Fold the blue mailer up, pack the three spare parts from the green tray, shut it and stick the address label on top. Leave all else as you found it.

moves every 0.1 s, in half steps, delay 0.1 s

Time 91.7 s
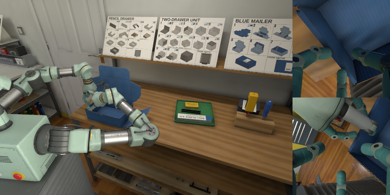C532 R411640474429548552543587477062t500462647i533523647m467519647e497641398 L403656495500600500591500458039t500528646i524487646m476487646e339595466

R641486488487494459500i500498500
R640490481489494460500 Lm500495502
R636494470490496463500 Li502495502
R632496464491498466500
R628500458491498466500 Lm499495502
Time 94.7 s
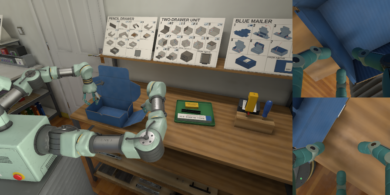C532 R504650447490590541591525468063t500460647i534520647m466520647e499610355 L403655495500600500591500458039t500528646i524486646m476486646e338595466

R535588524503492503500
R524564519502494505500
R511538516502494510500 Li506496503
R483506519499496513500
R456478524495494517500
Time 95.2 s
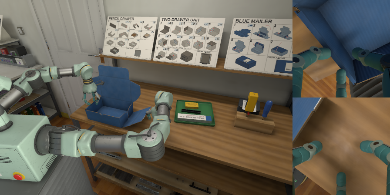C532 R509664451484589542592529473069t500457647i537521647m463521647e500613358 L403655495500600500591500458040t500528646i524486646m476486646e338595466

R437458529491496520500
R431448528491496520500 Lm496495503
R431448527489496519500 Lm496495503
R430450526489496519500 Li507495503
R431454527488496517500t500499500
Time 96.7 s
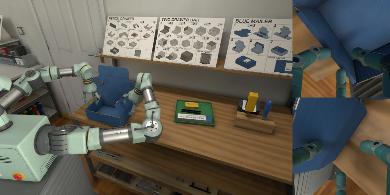C532 R468651468459589521582546467068t500459646i537521647m463521647e501628392 L403655495500600500591500458040t500528646i524486646m476486646e338595466

R450554519480500465500t500496501
R468552512480500461500t500495501
R479546508483500460500t500495501
R489532504488500468500
Li508494503m494494503
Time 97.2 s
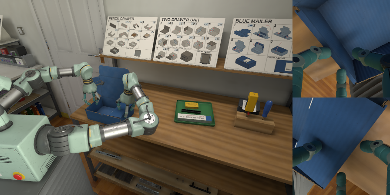C532 R460660471479597509590523462070t500456647i537521647m463521647e497629405 L403655495500600500591500458039t500528646i524487646m476487646e338595466

hold
R498502499 Lm494493503
hold
hold
R497508501496500494500t500503500i496498500m504498500
R497516501493500486500t500505500i495498500 Lm493493503
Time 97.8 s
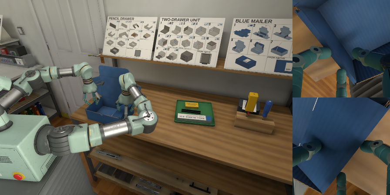C532 R460662471485599507591517462070t500455647i537521647m463521647e496628408 L403655495500600500591500458039t500528646i524487646m476487646e338595466

R497522501491500481500i495497500m504497500 Li509493504m493493504
R497526501492500479500t500499500i495497500m504497500 Lm493492504
R498528499492500479500t500498500i495497500m504497500
R498530499492500479500i495497500m505498500
R500530500493500482500i495497500m505498500 Li509493503
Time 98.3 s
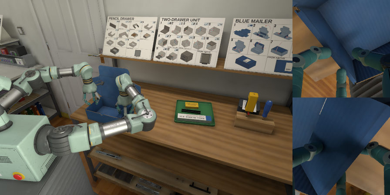C532 R460665471494600503592506461060t500457646i531518647m469518647e495628411 L403655495500600500591500458039t500528646i524486647m477487647e339595466

R500528500494500484500i495497500m505498500 Lm492492503
R500524500i495497500m504497500
R501522498i495497500m504497500
R501518498i495497500m504497500
R501514498i495497500m505498500
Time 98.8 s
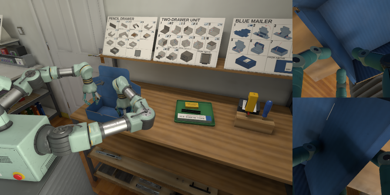C532 R461670471503600499592497461051t500456646i524514647m475514647e494628414 L403655495500600500591500458039t500528646i524486647m476486647e339595466

R503508499501500503500i495497500m505498500 Li510493503m492492503
R503504497501500507500i495497499m505497500
R505502498503500512500i495496499m504497500
R506500496504500515500i495496499m505497500 Lm491492503
R505498498507500514500i495497500m505497500
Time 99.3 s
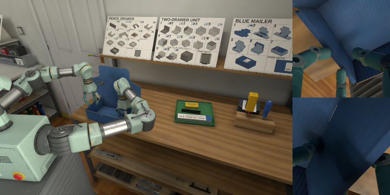C532 R461672471501600500592499461042t500456647i518511647m481511647e494630412 L403655495500600500591500458040t500528646i524486647m476486646e339595466

R503498497507500514500t500501500i496497500m505497500
R503498497505500513500t500501500i495497500m505497500
R503498499505500513500t500501500i495496500m505497500
R503498499505500513500t500501500i495496500m500499500 Li511494503
R503496499504500511500t500501499i494496499m499500499
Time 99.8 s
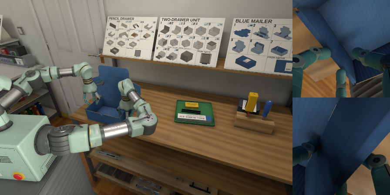C532 R462673471491600504592510461034t500453647i512508647m487508647e496631407 L403655495500600500591500458040t500528646i524485647m476486646e338595466

Rt500501500i494496499
Rt500501500i493495499
Rt500511498i487491491m513492493
R498498499502500501500t500524495i476485480m525485484 Li511495503
Rt500532490i470481469m532482474
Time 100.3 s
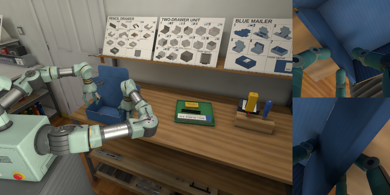C532 R463672471487599506591515461030t500452647i506505648m488507646e497632405 L403655495500600500591500458040t500528646i524485646m476485646e338595466

Rt500525492i473483473m527485477 Lm491495503
Rt500524491i469482472m530484476 Li512497503
Rt500523492 Lm491496504
Rt500523492
Rt500523492i468481471m530483475 Li512498503m490496504
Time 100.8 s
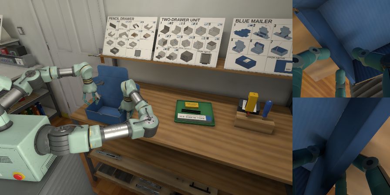C532 R463672470487599506591515461015t500465645i504503646m494503644e497632404 L403655495500600500591500458041t500528646i524484646m476484646e338595466

R495498502500498504500t500522492i467481470m531483474
R493498501502498505500 Lm490497503
R493498501501498507500t500519492i465481469m533483473 Li511498503
R491496500503498508500t500518492
Rm534485472
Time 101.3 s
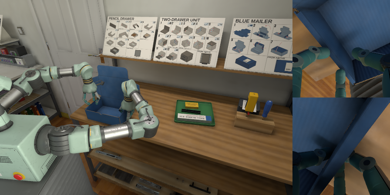C532 R464673470486599507591516461006t500477642i504499646m495499644e497632404 L403655495500600500591500458042t500528646i525485647m476484647e338595466

R493496501504500506500t500515493i465483467m535484471 Li510499503
R492496503504500506500t500516493 Lm490498503
hold
Rt500517492m535484470 Lm490499503
Rm535484469 Li509499503
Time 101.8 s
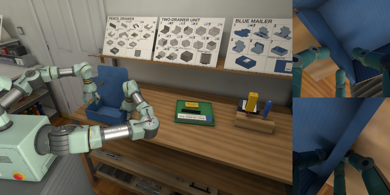C532 R464673470483598508590519461006t500476644i504499647m495499646e497632403 L403655495500600500591500458041t500528646i525485647m476485647e338595466

Rt500518491 Li509500503
Rm536483469 Lm490499503
Lm490500503
L499514497t500505500i514497503m486497503
Rm536483468 L499482497t500510500i520493502m480493502
L499448497i522492502m478492502
L500438496497500497500i520493501m480493501
Ri463484466 L500442491499500493500i509496499m500499499
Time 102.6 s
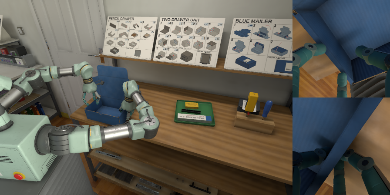C532 R463673471482598507590519462007t500476644i505497648m496497647e497632403 L403654496500600500591500458066t500536646i538481649m461481649e339594466

L502462486497498488500i493501498m509502498
L503478484497498483500i488503498m512503498
L504484480493498477500i488503499
L506488476490498474500
L509488469488496468500
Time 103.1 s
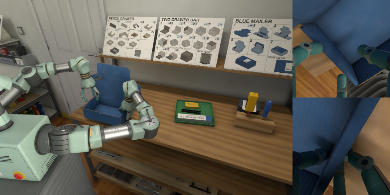C532 R463672471482598508590520462007t500476644i506496648m497497647e497632402 L404646494507600498591492458063t500538646i536480647m465481647e335591466

L513490466488496464500
L516490463485494459500
L518492460484496456500
L520492459483494453500
L522492455482494453500
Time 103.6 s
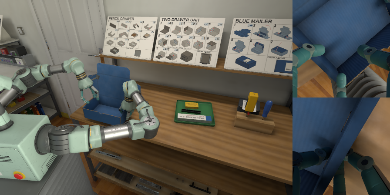C532 R463672471482598508590520462008t500476644i506496648m497497647e498632402 L408645488530595490587468462061t500538646i533481647m467481646e323596472

L525494454482494453500e447588527
L527494453482494453500
L530496452482496453500
L533496451482494453500
L535496450482496453500
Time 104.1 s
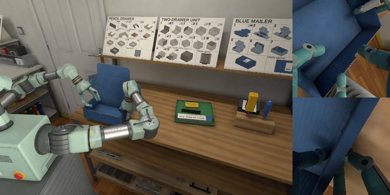C532 R463673471482598508590520462008t500476644i506496648m497497647e498632402 L414644479558579481574439471061t500538646i533481647m467481646e312611477

L538498449483494455500
L539498452485496460500
L541498452486494463500
L544498454488496468500
L549498454488496473500
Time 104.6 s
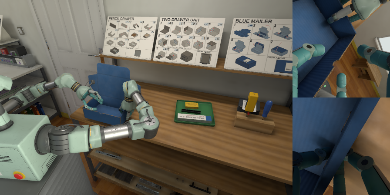C532 R463672471482598508590520462008t500476644i506496648m497497647e498632402 L422643470578558475555418481061t500538646i533481647m467481646e309628478

L558498453491496476500
L567500451492494479500
L581502444495492482500
L594504441497492483500
L602502438497492483500
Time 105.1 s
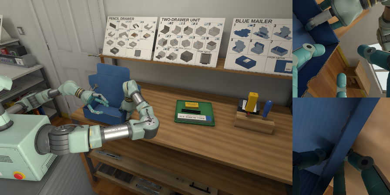C532 R463673471482598508590520462008t500476644i506496648m497497647e498632402 L434643461587543475542410489061t500538646i533481647m467481646e315639476

L601504440498492486500
L589506447497492488500
L573508458
L552516471
L535522480
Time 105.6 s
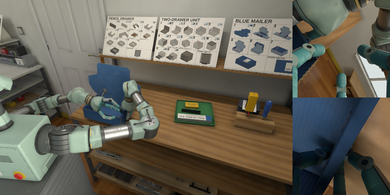C532 R463673471482598508590520462008t500476644i506496648m497497647e498632402 L452644451591535478534406493061t500538646i533481647m467481646e331644471

L518520488
hold
L500504496501500498500
hold
hold
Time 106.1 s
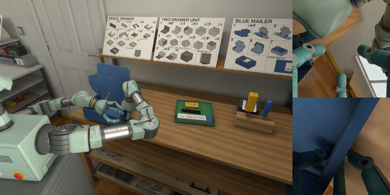C532 R463673471482598508590520462008t500476644i506496648m497497647e497632403 L457648449591534479534406493061t500538646i533481647m467481646e336646469

hold
L492508499500492500500
L487520501500486500500
R499498497 L485532500500486500500
R499500497 L489538500500490500500
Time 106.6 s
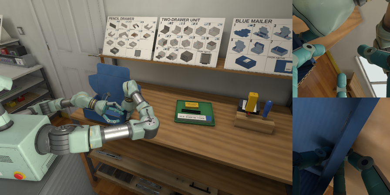C532 R463673471482598508590520462008t500476644i506496648m497497647e497632402 L456649449592534481533406494061t500538646i533481647m467481646e335648469

R499504497 L494534499
R497506497 L496528498
L496520498
R497502497 Li501489501
L499510497i500486501
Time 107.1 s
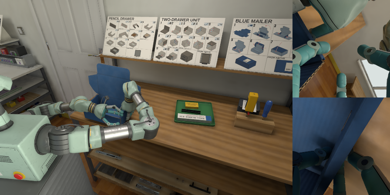C532 R463674471482598508590520462008t500476644i506496648m497497646e498633402 L455654449593533485533406494058t500538646i533492646m467481646e333652468

Li500484501
Li501482501
Li501481502
L497508497i501479502
Li501478502
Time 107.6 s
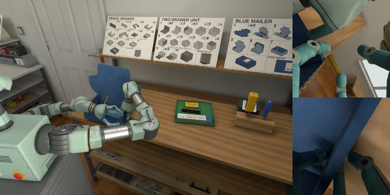C532 R463674471482598508590520462008t500476644i506496648m497497646e498633402 L455654449593533486533406493058t500538646i533491645m467481646e333652468

Li502477502
Li502476501
Rt500515493i470487476m528488477 Li502475501
Rt500505498i488496494m510496494 Li502474501
Rt500499500i501500500m499500500 Li502473501
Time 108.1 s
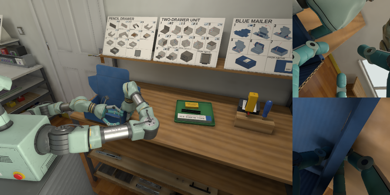C532 R463674471482598508590520462008t500475644i506496648m497497646e498633402 L455654449593533486532406493059t500538646i534489646m467481646e333652468

Rt500498500i501501500m498501500 Li502473501
Rt500497500i502502499m497502500 Li502472501
Rt500497500i502502499m497502500 Li503474501
Rt500486502i513511499m485511500 Li503473500
Ri516515499m480515500 Li502472500
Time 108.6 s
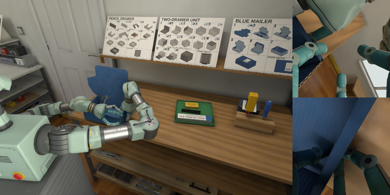C532 R462674470482598508590520462014t500471645i510498648m494499647e498633402 L455653449593533486532406492059t500538646i534486646m467481646e333652468

Rt500492501i514514499m483514500
Rt500500501i508509499m490508500 Li502471499
Rt500504500i503504500 Li502470499
Rt500506500m499501500
Rt500506500m500501500 Li501470498
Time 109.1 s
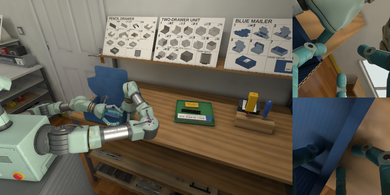C532 R462674470482598508590520462046t500463647i524513647m476513647e498633402 L455653449593533486532406492060t500538646i533484647m467481646e333652468

Rt500507500 Li501470498
Rt500506500 Li501469498
hold
hold
Li501469498
R497498501498498499500
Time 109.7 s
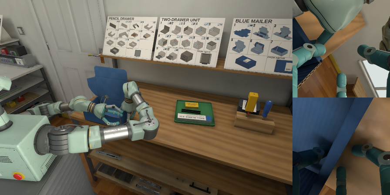C532 R462674471482598508590520462040t500472646i525514647m476514647e498633402 L455653449593533486532406492060t500538646i533482646m467481646e333652468

R490492502496496489500
R482486505492492479500
R475476507490490469500 Li501469498
R473462508487488466500
R480434506490492474500 Li501468498
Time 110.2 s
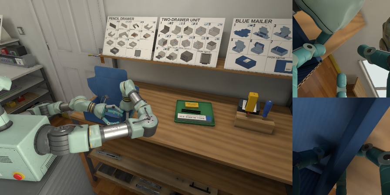C532 R461673471489599505593512464040t500472646i525514647m476514647e496632407 L455653449593533486532406492060t500538646i533482646m467481646e333652468

R488408503
R496392500
R496396500e491426516
R482426507e486438522
R466462513
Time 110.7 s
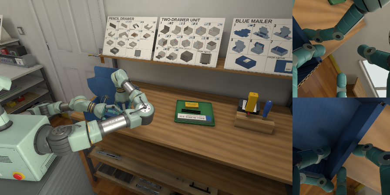C532 R459658472501600500594500467041t500472646i525514647m476515647e493621415 L455653449593533486532406491060t500538646i533481646m467481646e333652468

R468500514
R479524508 Li501468498
R490534502
R496530498 L501518494
R498520499 L500496496
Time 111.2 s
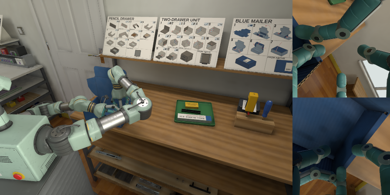C532 R454656474501600500595499467040t500472646i525514647m476514647e491618418 L455653449594533486532406491060t500538646i533481646m467481646e333652468

L496472498i501468498
Ri500502500 L479450504
Ri500503500m500503501 L458438510i500473497
Rm500505501 L437448518i501483497
R501494498m498507502 L421460524497498503500i501493498
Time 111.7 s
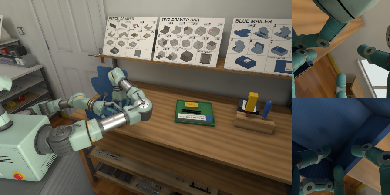C532 R454658474500600500594500467038t500472646i524513646m476507645e491619418 L454647449593534485533406493069t500538646i532460647m467481646e333648470

R499466497m499505501 L416474526499500506500i500513501
R500434496 L414482527500500509500i499523501
R504416480m500501500 L407486531502500514500i499524501
R507416468m500499499 L404490534503500517500i499516500
R508440466e509460475 L398492538504500521500i499508500
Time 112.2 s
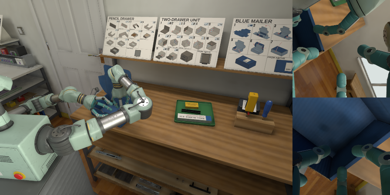C532 R455652474500600500595500468041t500472646i524514646m476516647e491615418 L438642455592537486537407494064t500538646i534473647m467481646e319642475

Rm500499500 L394492543504502526500
L388492547503502528500
L388494547504500530500
L413496534
L449496517502500514500
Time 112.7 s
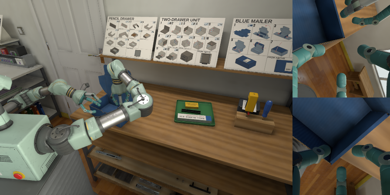C532 R456645470500600500595500467040t500472646i524514646m476514647e492610415 L418642464585552487551414492060t500538646i533481647m467481646e302632478

R499496497 L479498504
hold
hold
hold
hold
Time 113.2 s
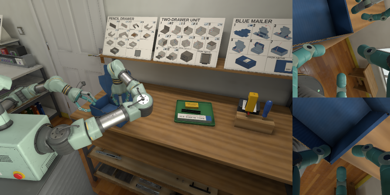C532 R456645470500600500595500467040t500472646i524514646m476514647e492610415 L412642467581557487556418491060t500538646i533481647m467481646e297628478

hold
R497496497
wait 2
R499472478510498502500 L461510485498500486500
R499448458520498504500 L421524472495500472500
R500426441530496507500 L384536462492498459500
R498422436533496506500 L370540453492498453500
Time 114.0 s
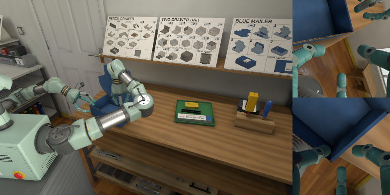C532 R456642468500600503595501468040t500472646i524514646m476514647e493609412 L409643466584553487553415492060t500538646i533481647m467481646e292632477

R498440451 L368542453491500452500
L371544452491500452500
R500486489504500502500 L372544454491500452500
L371544456492500453500
L373542455492500453500
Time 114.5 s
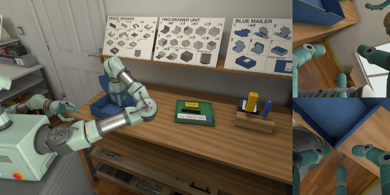C532 R456632460497598517595508470040t500472646i524514646m476514647e497608403 L384650458596524485524403498060t500538646i533481647m467481646e262658460

L375540456492500453500
L378542455492500453500
L379540457492500453500
L407530468495500463500
L443516479
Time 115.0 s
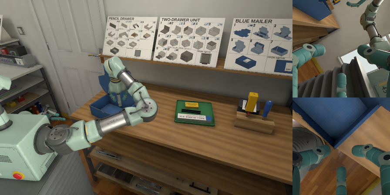C532 R456632460497598518595509470040t500472646i524514646m476514647e497608402 L360658450599494485495400504060t500538646i533481647m467481646e241677427

hold
hold
hold
hold
hold
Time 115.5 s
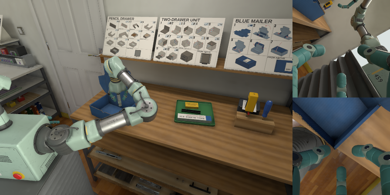C532 R456632460497598517595508470040t500472646i524514646m476514647e497608403 L353660448598484485485401505060t500538646i533481647m467481646e239682416

hold
B500498500
B500491501
B500480502
B499468504
L508496497 B499457505
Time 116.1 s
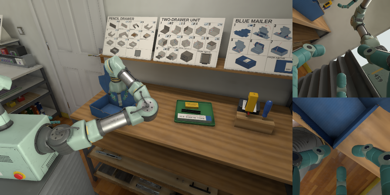C532 R458632460497598517595508470040t500472646i524514646m476514647e500608403 L355660447597483485484401505060t500538646i533481647m467481646e243682415

L506496496500500500500 B499447506
B500439507
B499433507
R501498498 B499429508
B499427508
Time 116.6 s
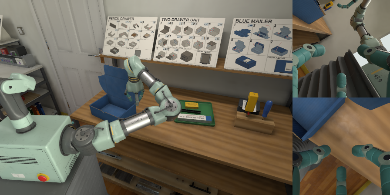C532 R483632459496598517596508472040t500472646i524514646m476514647e526608403 L381660444598483487484401505060t500538646i533481647m467481646e268682410

B500427508
B499429508
B499433508
B499440507
B499448505
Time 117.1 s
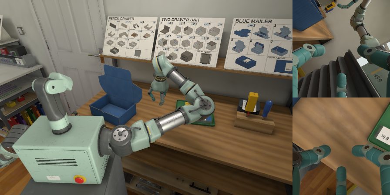C532 R517632459496598517596509475040t500472646i524514646m476514647e560608403 L414660441598484490484401505060t500538646i533481647m467481646e302682403

B499458504
B500468504
B500480503
hold
hold
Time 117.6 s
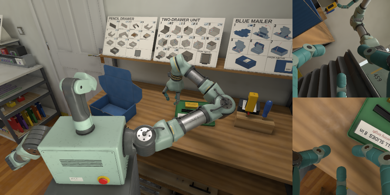C532 R535632459495598517597509477040t500472646i524514646m476514647e579608405 L433660439598484491484401504060t500538646i533481647m467481646e321682400

hold
hold
hold
hold
hold
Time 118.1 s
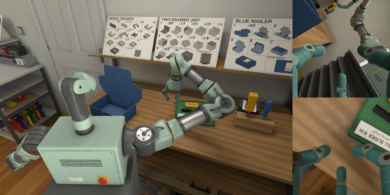C532 R534632459496598517597508477040t500472646i524514646m476514647e579608404 L433660439598483491484401504060t500538646i533481647m467481646e321682400

hold
R505498493500502500500t500499500i502500500m499500500
R537504475504514500500t500490500i509505500m492505500
R576510451509530500500t500485500i513507500m487507500
R606516433513542499500
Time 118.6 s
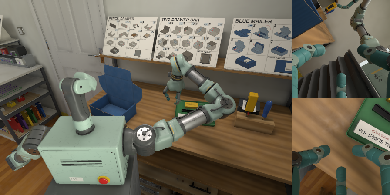C532 R536632458496598517597508475044t500470646i526515646m474515647e580609403 L433660439598483491484401504060t500538646i533481647m467481646e321682400

R618518425515548500500
R617520427514550502500t500498500
R611520431514550502500
R604518437514548504500
R598518441515548505500
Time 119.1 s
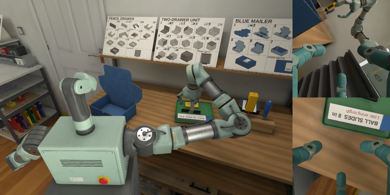C532 R557636446502596527585513449070t500457646i537521646m463521647e586616379 L433660439598484491484401504060t500538646i533481647m467481646e321682400

R594518445515546506500
R589518447514546508500
R583518451513546510500
R578516456513546510500e488532427
R573516458513544510500e487530440
